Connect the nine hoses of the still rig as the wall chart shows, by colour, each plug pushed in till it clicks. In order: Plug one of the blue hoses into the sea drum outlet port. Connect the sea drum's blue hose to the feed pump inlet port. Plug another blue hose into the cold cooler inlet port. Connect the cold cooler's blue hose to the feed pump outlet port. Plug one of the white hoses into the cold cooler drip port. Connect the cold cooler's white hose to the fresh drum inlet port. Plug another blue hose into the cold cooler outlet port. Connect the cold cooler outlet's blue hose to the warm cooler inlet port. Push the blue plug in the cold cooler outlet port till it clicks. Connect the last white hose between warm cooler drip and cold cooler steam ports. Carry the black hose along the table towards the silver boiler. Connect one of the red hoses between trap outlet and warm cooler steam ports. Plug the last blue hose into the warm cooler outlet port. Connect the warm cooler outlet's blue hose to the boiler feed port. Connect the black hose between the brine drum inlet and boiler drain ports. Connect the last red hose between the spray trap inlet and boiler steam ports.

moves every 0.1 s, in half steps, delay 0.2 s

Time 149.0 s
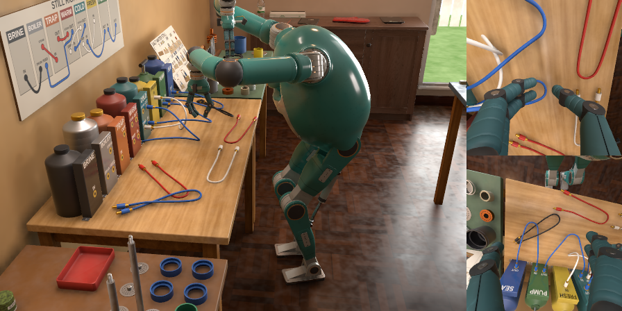C526 R494626765499600500511500401126t500425646i512574647m488574647e491598832 L466673697503600499588497452023t500521646i512480647m488480647e496611631

L488516503498578499500
L489520504500578500500
L489520504500578500500
L489522504500576500500e496510505
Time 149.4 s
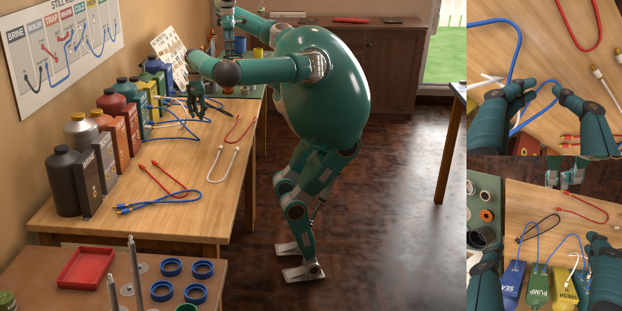C526 R494626765499600500511500401126t500425646i512574647m488574647e491598832 L463677698502600497545497411024t500521646i512480647m488480647e495614633

L489522504500574500500e496506505
L490520502500560500500
L492514503499546502500
L495514502500530500500
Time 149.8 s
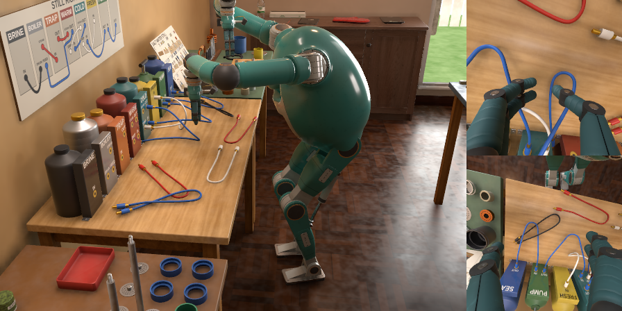C526 R494626765499600500511500401126t500425646i512574647m488574647e491599832 L461681699500600497493497400024t500521646i512480647m488480647e494616634

L495510502500518500500
L497504501500510500500
L500502500
hold
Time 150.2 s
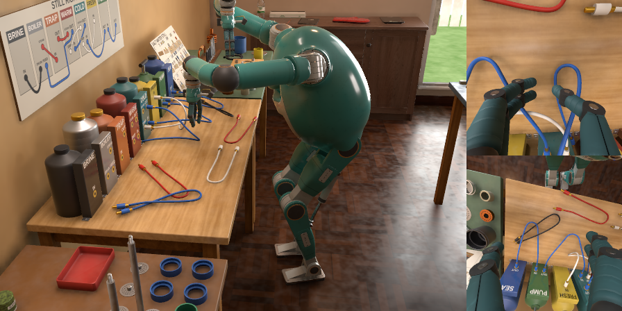C526 R494626765499600500511500401126t500425646i512574647m488574647e491599832 L460683699499600497476497403024t500521646i512480647m488480647e494618635

L500500500500500500500
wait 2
L508506497
L516514494
L517532493
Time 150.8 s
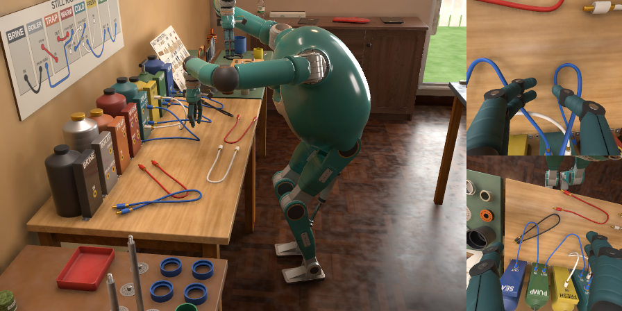C526 R494626765499600500511500401126t500425646i512574647m488574647e491599832 L461684699499600497476497403024t500521646i512480647m488480647e494618634

L511542492
L493534483
L474520476
L470516474
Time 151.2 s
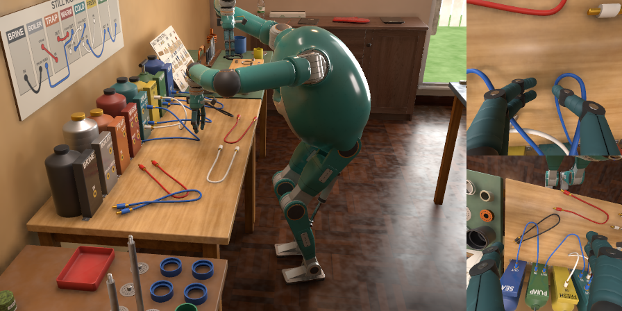C526 R494626765499600500511500401126t500425646i512574647m488574647e491599832 L462691697499600497476497403024t500521646i512480647m488480647e495622632

L473518478
L484518488
L495516497
L500512500
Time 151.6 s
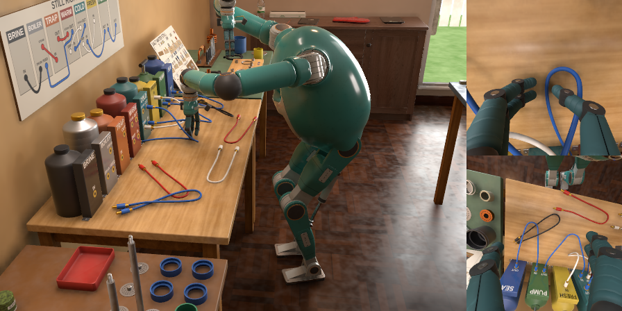C526 R494626765499600500511500401126t500425646i512574647m488574647e491599832 L457695692500600497476497403023t500521646i512480647m488480647e495624631

L500506500
Lt500501500
hold
hold
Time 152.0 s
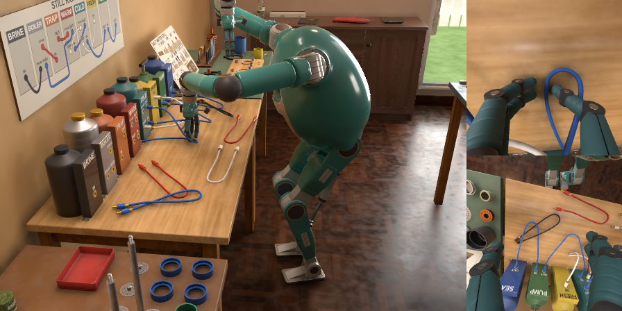C526 R494626765499600500511500401126t500425646i512574647m488574647e491599832 L457696692499600497476497403024t500521646i512480647m488480647e495625631

hold
L500502500
L500506500
L500506500
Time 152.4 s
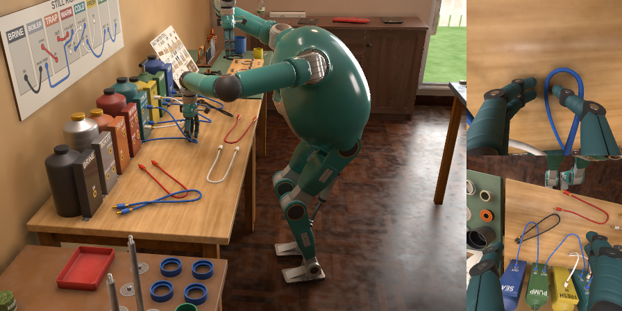C526 R494626765499600500511500401126t500425646i512574647m488574647e491599832 L457697692499600497476497403024t500522646i512480647m488480647e495625631

L500500500
hold
Lt500499499
Lm500499500
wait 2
L500502500t500500501i500501500m500501500
Lt500497501i500504500m500505500
hold
Lt500495500i500504500m500505500
Lt500495500i500504500m500505500
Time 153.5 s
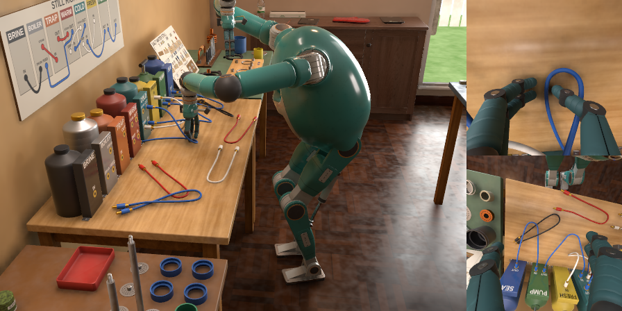C526 R494626765499600500511500401126t500425646i512574647m488574647e491599832 L457697693499600497476497403020t500519646i512482646m488482646e495625631

Lt500495500i500504500m500505500
L501502498t500495500i500504500m500505500
Lt500495500i500504500m500505500
L500502500t500495500i500504500m500505500
